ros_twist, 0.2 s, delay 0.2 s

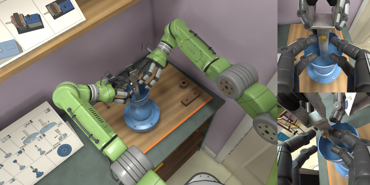R 546 -24 1160, -12 89 -43, 86 -12 -49, 27, tips 18 -21 146, 18 21 146, -18 21 147, -18 -21 147. L 562 33 1156, -10 -82 -56, -99 14 -3, 24, tips 18 20 147, 18 -20 147, -18 -20 147, -18 20 147. Base. Camera 130 231 1786, 50 -28 -82, -63 -77 -12

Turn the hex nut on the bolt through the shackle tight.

right_twist: {linear: {x: 0.041, y: -0.090, z: 0.032}, angular: {x: -0.03, y: -0.09, z: -0.04}}
right_gripper: {position: 0.040}
right_thumb: {thumb_x: 0.000, thumb_y: -0.040, thumb_z: 0.000}
right_index: {index_x: 0.000, index_y: 0.041, index_z: -0.002}
right_middle: {middle_x: 0.000, middle_y: 0.044, middle_z: 0.000}
right_ring: {ring_x: 0.000, ring_y: -0.047, ring_z: 0.001}
left_twist: {linear: {x: 0.064, y: 0.077, z: 0.030}, angular: {x: 0.03, y: 0.06, z: 0.13}}
left_gripper: {position: 0.036}
left_thumb: {thumb_x: 0.000, thumb_y: 0.040, thumb_z: 0.000}
left_index: {index_x: 0.000, index_y: -0.040, index_z: 0.000}
left_middle: {middle_x: 0.000, middle_y: -0.043, middle_z: 0.000}
left_ring: {ring_x: 0.000, ring_y: 0.038, ring_z: 0.000}
cmd_vel: {linear: {x: 0.000, y: 0.000}, angular: {z: 0.00}}
